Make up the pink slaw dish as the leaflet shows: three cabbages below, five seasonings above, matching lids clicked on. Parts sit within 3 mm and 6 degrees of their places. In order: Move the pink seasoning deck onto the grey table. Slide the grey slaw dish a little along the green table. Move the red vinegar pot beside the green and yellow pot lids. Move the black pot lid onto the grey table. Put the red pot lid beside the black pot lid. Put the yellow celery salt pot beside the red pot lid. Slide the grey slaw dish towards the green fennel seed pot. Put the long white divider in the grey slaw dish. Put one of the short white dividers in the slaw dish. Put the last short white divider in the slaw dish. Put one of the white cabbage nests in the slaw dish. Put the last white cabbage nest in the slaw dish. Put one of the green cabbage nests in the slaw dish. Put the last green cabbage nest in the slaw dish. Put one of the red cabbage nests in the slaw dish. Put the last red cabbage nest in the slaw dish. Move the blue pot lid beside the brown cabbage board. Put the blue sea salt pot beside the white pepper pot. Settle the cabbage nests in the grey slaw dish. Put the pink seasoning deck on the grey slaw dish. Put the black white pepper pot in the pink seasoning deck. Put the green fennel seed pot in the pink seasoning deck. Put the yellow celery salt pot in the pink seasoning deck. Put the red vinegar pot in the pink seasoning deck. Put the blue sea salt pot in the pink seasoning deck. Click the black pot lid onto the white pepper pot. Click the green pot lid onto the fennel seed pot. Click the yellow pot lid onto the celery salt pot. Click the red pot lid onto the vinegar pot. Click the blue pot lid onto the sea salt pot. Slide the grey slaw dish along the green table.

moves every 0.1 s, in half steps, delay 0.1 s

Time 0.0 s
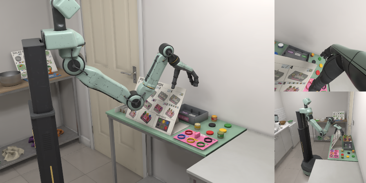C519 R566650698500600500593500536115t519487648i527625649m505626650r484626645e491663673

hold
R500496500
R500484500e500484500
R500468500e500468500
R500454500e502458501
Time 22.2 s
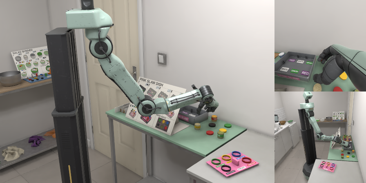C519 R598695705469583546583500556053t519520649i531592650m509592650r487549580e507661646

R493496568507474507500
R495496550505482505500
R497498526504490503500
hold
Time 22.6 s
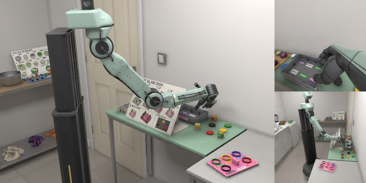C519 R596694718457579544572501570053t519520649i531592650m509592650r487549580e517653652

R500500500
hold
hold
hold
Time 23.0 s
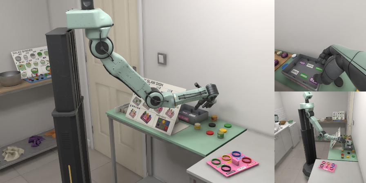C519 R596694718457579544571500570053t519520649i531592650m509592650r487549580e518652653

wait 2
Rt500498500i500504499
Rt500483501i499521497m500511499r500500507
Rt497462496i498537492m499533494r498511532
Rt498450486i497552481m497551485r496554554
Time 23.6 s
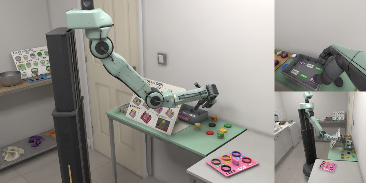C519 R596694718457579544571500570061t519516649i531598649m509594650r487548581e518652653

Rt500454477i497538482m497546481r497597537
Rt499472482i498522487r499594508
Rt502489490i499511492m499514491
Rt502497495m500507495r501519490
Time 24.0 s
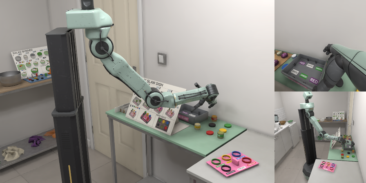C519 R596694718457579544571500570115t518460630i528649630m506649632r483637633e518652653

hold
R497506510t501503501i500496504m500496504r500496504
R490516527t500506504i500494505m500495505r500496505
R485526540t500505504i500495505r500496505
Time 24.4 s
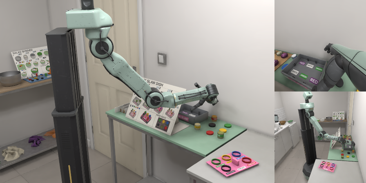C519 R596694719457579544571500570115t519458627i527655627m506654628r484655624e518652653

R479532548t500505504i500497502m500499500r500498502
R480534546t500499500i500499501m500499501
R483530534t500501501i500498501
R485526524t500499499i500501500
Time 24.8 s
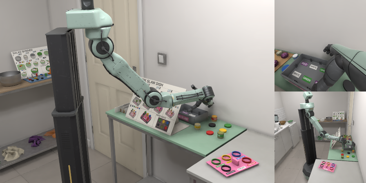C519 R592701729456579543571501570115t520463631i527649632m506650632r484650628e516653657

R483524520i500501500
R483526520
R483526518
R484524516
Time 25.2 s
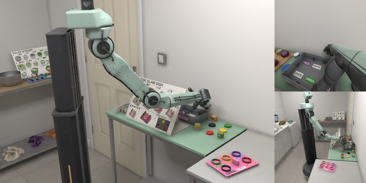C519 R589707734457579543571501570115t520462630i527650632m506649633r484650628e513654659

R484522516
R488518511
R496508503
hold
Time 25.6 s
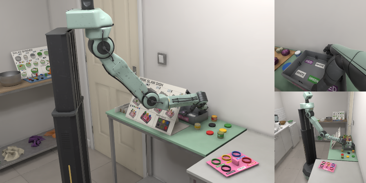C519 R585712737457579543571501570115t520462630i527650632m506649633r484650628e511656660

Rt500501501
hold
R496502497t499497497i500503496m500504496r500504496
R493502491t499493494i500506494m500506494r500506494
R492502487t499492494
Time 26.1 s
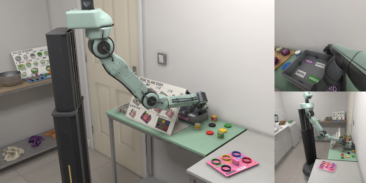C519 R585712737457579543571501570115t520462630i527650631m506650632r484651628e511656660

R493502489t500493495i500503497
R495504491502498500500t500498498
hold
R500500500500500500500t500501500
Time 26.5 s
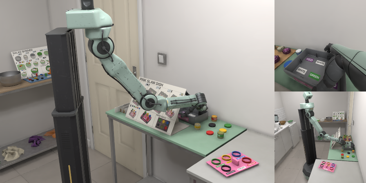C519 R584713735457579544571500570115t519456626i527655626m506655627r484656623e509658659

hold
hold
Rt494507508
Rt495515512
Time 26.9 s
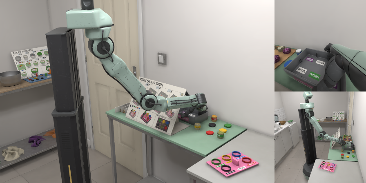C519 R583713735457579544571500570115t519457626i527655626m506655627r484656623e509658659

Rt494513510
Rt493515509
Rt494520510
Rt494524510
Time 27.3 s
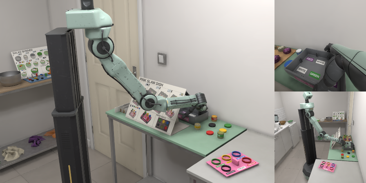C519 R583713735457579544571500570115t513468636i527655626m506655627r484656622e509658659

Rt493525509
Rt493525508
Rt492522506
Rt490522504
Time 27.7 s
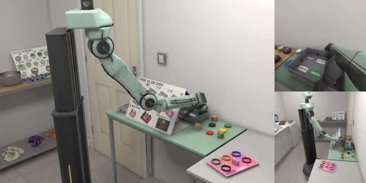C519 R583712734456579543571501570115t510480644i527656626m505658626r484659620e509658659

Rt489520503
R504506503t490520504r501496503
hold
R506500501
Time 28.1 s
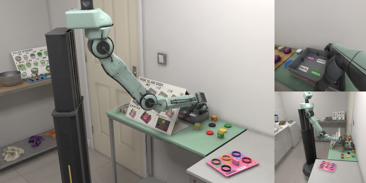C519 R583712735456579543571501570115t507481643i527656625m504659625r484661619e509658659

R508494501
R510488499
R510480497
R510476497
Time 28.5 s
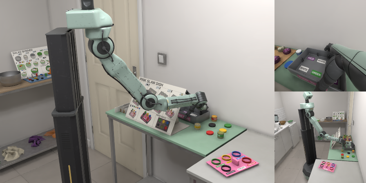C519 R584711735456579543571502570115t503484644i527656626m504661625r484661619e509657659

R508480497t496513502m501495502
R506490497
R506494499t497510502r502496502
Rt498511503r501495503
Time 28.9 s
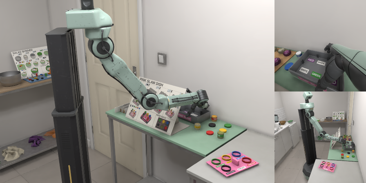C519 R585708734456579543571501570115t500493645i527656626m505655627r484659620e511657659

Rt499511503
Rt500511502r499496503
hold
hold
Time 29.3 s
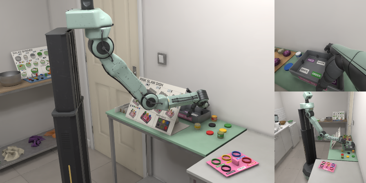C519 R586707734457579544571500570115t499498647i527656626m505655627r486657621e510657659

Rt500503501r499499501
R500502502t501498500r500501499
R502496502t500498500
R504488501t500498499
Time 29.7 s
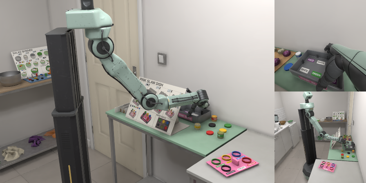C519 R586707734457579544571499570115t499499647i527656626m505655627r486657622e510657658

R508480499t499498499
R510478499500498500500t501497500
R510480499500496502500t510488498r499499501
R510482499t514479494
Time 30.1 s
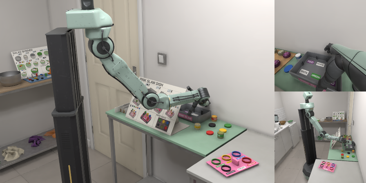C519 R588703734456579543570500571115t500496647i527656626m505655627r486658621e513655659

R508488499500498500500t514474489r498499501
R504496501t508477486m500501500
Rt507480485
hold
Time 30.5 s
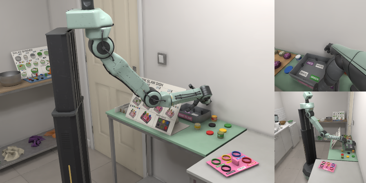C519 R589701734455579543569500572115t515469636i527656626m505655627r484657622e515653659

Rt503493494
hold
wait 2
Rt500502503i501496505m500498502r500498502
Rt503510510i502488513m501492508r499471512
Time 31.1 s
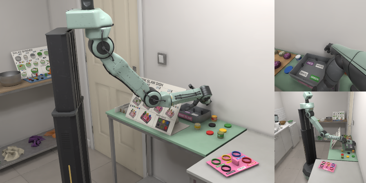C519 R589701734456579543569500572115t519456626i527656626m505656627r484657622e515653659

Rt501521517i503479519m502482516r500422504
Rt499525517i502474518m503479517r502402470
Rt502520511m502479514r503427448
Rt502511505m501486508r503470457
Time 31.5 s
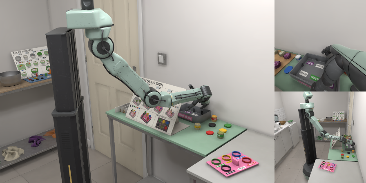C519 R589701734455579543569500572115t520475642i530636644m507640642r484579625e515653659

Rt500505502r501494483
Rr501499493
Rt498507501i500498500m500497500
R497500504t499510501i500495501m500494500
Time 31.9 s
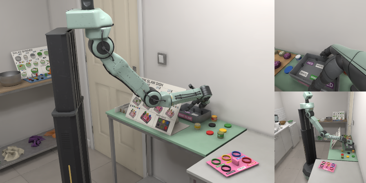C519 R589701734456579543569500572115t520487647i530626649m508626650r486549583e515653659

R497502508t500511501i500492501m500491500
R497504510t500510500i501490500m500490500
R497502510t500510500i501490500m500490500
R497502508502498502500t500510500i500490500m500490500
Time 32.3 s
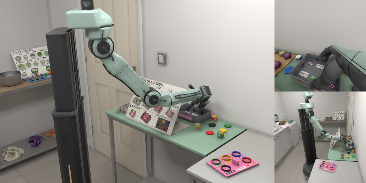C519 R589701735455579543569500572098t520499649i530616650m508617650r487548580e514653660

R497502508t500511500i500490500m500489500
R499502510t500506500i500489500m500489500
R497502510t500504500i500490500m500490500
R497502508t500503500i500496500m500495500
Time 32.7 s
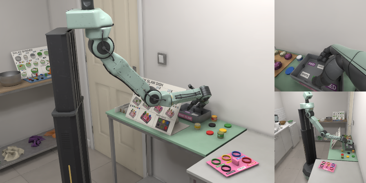C519 R588702737454578543569500573073t520512649i531603650m508603650r487548579e515653661

R497504506i500497500m500497500
R499508506500498500500t500499500i500499500
R499510506t500505500i500495500m500496500r500500499
R499512506t500501500i500499500m500499500r499500500
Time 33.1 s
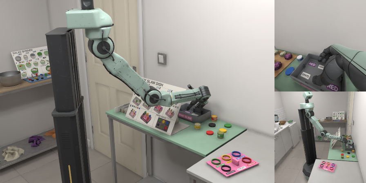C519 R587703739454578543568500573065t520514649i531597650m508598650r487548579e515652662

R497516504t500504500i500498500m500498500
R498516502t500499500i500502500m500501500r500500501
R500516500
R500516500t500499500
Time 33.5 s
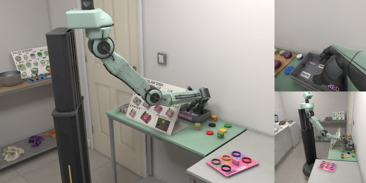C519 R587706740454578542568500573060t520516649i531595650m508596650r486548579e516652662

R500518500
R500520500
R500520500
R500520500
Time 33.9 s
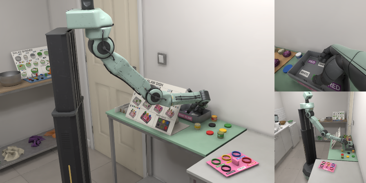C519 R587710740454578542568500573062t520515649i531597650m508597650r487548580e517651663

R500518500
R500512500
hold
hold
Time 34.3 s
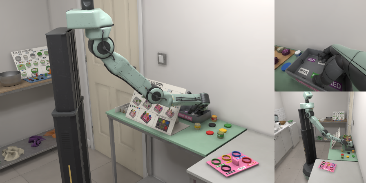C519 R587714740454578542568500573062t520516649i531597650m508597650r487548580e518650663

R498502500t500498500i500502500m500502500
R498504502t500495500i500505500m500505500
R497504504t500490500i500508500m500509500
R495506505t500485500i500510500m500514500
Rt500479499i500511500m500520499
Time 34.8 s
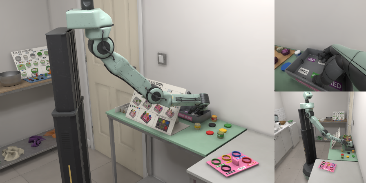C519 R587715740454578543568500573066t519515649i531602650m508598650r487548580e518650663

Rt501473498i500511500m500526498
Rt501467495i500511500m500531496
Rt503466493i500508500m499534495
Rt504465491i500505500m499536493
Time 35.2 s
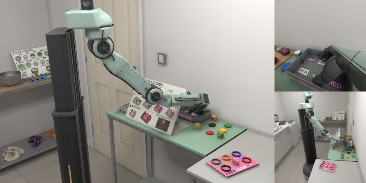C519 R587714740455578543568499573083t517509651i531616650m509605652r487548580e517650663

Rt505463490m498537491
Rt505461489m498539489
Rt506459487m497541487
Rt507456486m497541487
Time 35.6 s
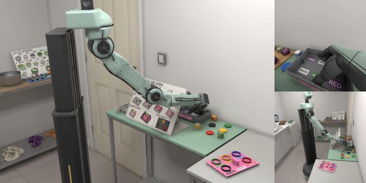C519 R587715740455578543568500573086t518510652i531621650m509609653r487548580e517650663

Rt507454485
Rt506452484m496539487
Rt506450482
Rt506447480
Rt508445479
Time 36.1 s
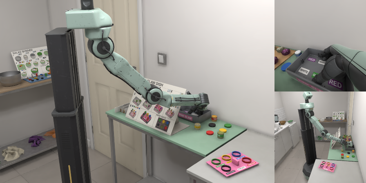C519 R587714740455578543568499573088t518510652i531621650m509612652r487548580e517650663

R500504502
R498494502t509445479m496536488
R498482502m495535488
R500472502
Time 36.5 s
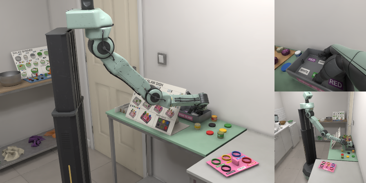C519 R587714741455578543569499573089t516510652i531621650m507614652r487548580e516651663

R500468500t512445479
R498476498t513447479m499537488
Rm499539489
Rt514452480m500541489
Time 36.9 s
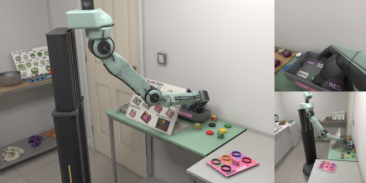C519 R586710741454578543568500573094t518503651i531621650m506610650r487548580e515652663

R500496500m500542489
Rt513453480
Rt510453480m500544489
Rm500545489
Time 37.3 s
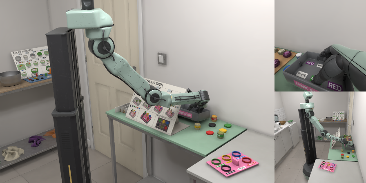C519 R587710741454578543568500573095t520502651i531621650m508610650r487548580e515652663

Rt511453480m500546488
Rt512454480
Rm499547487
Rt509453480
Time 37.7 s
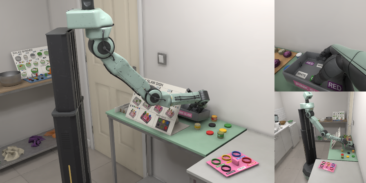C519 R586710741454578543568500573096t521502651i531621650m509612652r487548580e515652663

Rt505470491i500499500m499521495
R501500496t500489497i500496500m499504498
R503508496t499497498i500493500m499498498
R503516494t499501498i500491500m499497499
R501522494t500502498i500490499m499497499
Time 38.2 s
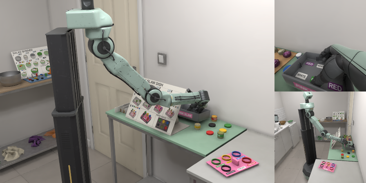C519 R587710741455578543568499573090t519502651i531616650m509605651r487548580e516651663

R502524498t499506499i500490500
R502522498i500497500
R501518496t499508500i500496500m499497500r500500498
R500514498t500517499i499491500m499494499r500500496
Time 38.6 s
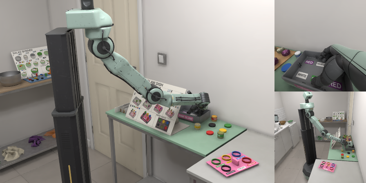C519 R587713740454578543568499573074t520509649i531605650m509599650r487548580e518650663

R502510500t501522498i499487500m499491499
R500508500t499495500i500499500m499506501r500500502
R500506502i501505500m500511501
Rm500513501
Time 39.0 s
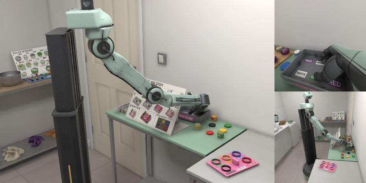C519 R588715739454578543568500573049t521526648i530595650m508592649r487548577e518650663

Rm500509500
R500500500m500509500
R500500500500500500500t501495499
Rt501503500i500498500m500499500
Rt500505500i500495500m500495500
Ri500492500
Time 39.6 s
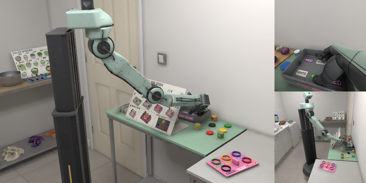C519 R587716739454578543568500573066t519516649i531602650m508599650r487548580e518649663

Ri500496500m500495500
Ri500495500m500496500
Rt501505499m500496499r500500499
Rt500499500i500499500m500499500r500501500
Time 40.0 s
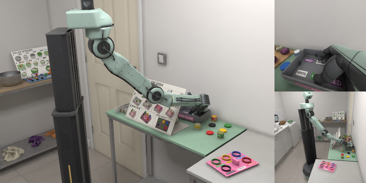C519 R587716740454578543568500573055t519520649i531595650m508593650r487548580e518649663

Rt500499500i500499500r500500501
Rt500498500r500500501
R498500502500496500500
R496500501500492500500
